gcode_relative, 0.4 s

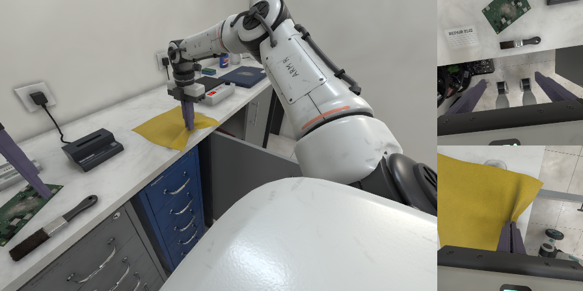R 540 -515 822, 0 0 -100, -100 0 0, 3. L 441 -7 973, 0 0 -100, 0 -100 0, 128. Camera 118 -73 1198, 43 -66 -61, -84 -55 0

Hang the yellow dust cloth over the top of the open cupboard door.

T1 G91 G1 X0.2 Y0.3 Z76.9 A0.3 B-2.8 C-12.5 S6.1
